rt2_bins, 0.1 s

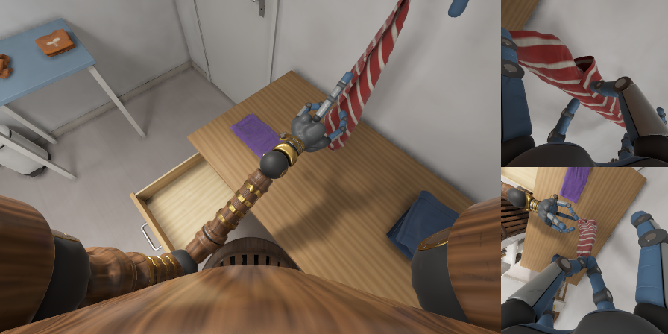R 622 -319 1387, -1 0 -100, 38 -92 0, 0, tips 0 -2 177, 115 0 177, 10 7 182, -116 0 177. L 576 -273 1058, 69 -72 3, 72 69 0, 36, tips 0 28 179, 145 0 159, 0 -28 179, -146 0 158. Base. Head 0 63. Camera 98 -3 1592, 45 0 -89, 0 -100 0

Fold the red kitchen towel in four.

0 128 128 128 128 128 128 255 128 128 128 128 128 128 128 128 128 128 128 128 128 128 128 128 128 128 209 128 128 128 128 128 128 128 128 128 128 128 128 128 128 128 128 128
